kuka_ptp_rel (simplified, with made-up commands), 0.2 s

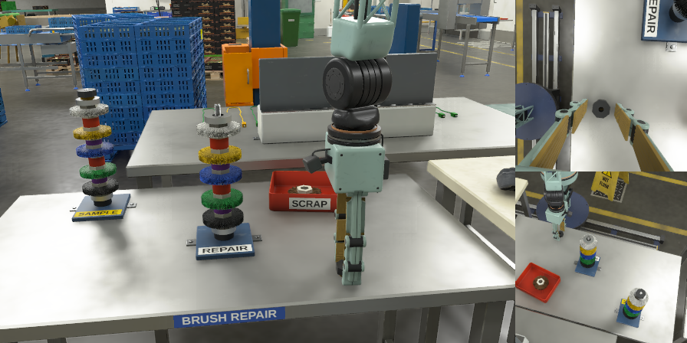R joints -20 50 124 1 6 -64, 611 217 29, 0 0 -100, 99 -10 0, 70. Torso joints 160. Camera -149 468 505, 93 -10 -35, -12 -99 -2

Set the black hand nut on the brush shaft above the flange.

GRIP(29.6)
